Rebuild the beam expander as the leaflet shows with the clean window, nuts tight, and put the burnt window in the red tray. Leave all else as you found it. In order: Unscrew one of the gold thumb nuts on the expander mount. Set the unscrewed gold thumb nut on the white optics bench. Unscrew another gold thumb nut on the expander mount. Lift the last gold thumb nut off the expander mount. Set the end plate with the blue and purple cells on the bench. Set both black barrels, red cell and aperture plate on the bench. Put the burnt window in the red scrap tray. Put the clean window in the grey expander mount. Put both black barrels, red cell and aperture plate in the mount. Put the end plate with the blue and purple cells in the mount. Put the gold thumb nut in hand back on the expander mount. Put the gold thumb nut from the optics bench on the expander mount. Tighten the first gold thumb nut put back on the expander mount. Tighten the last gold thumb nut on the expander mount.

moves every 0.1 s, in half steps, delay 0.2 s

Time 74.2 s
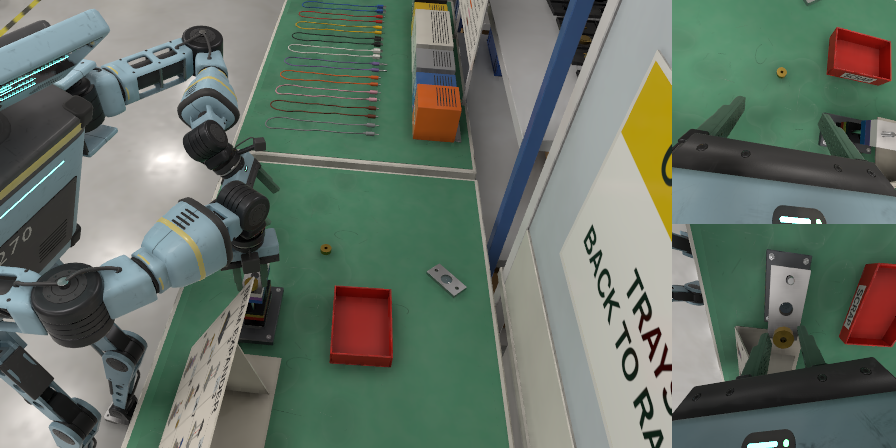C545 R466724429500600500600500506037e412670373 L473724486562579495492500400103e426670564

R500500500501614498500
R500500500500614500500
R500500500500614500500
R500500500501614498500
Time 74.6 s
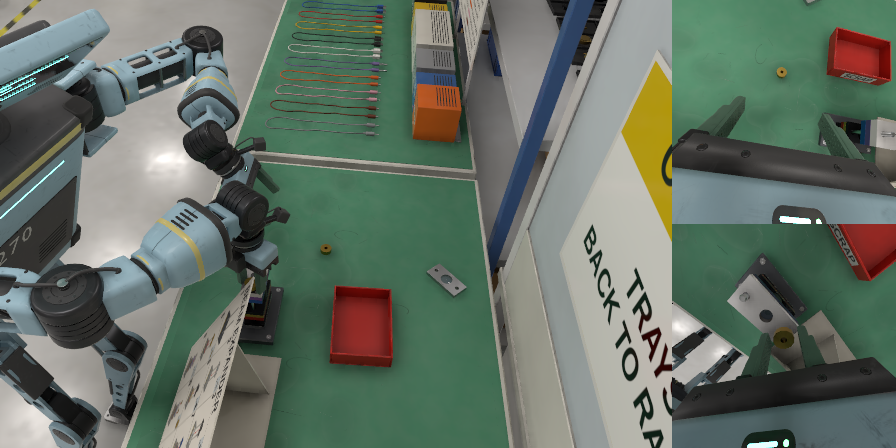C545 R466724429501600500570499429037e412670373 L473724486562579495492500400103e426670564

R500500500501614498500
R498500499501610498500
R500500500500590500500
R500500500500562500484
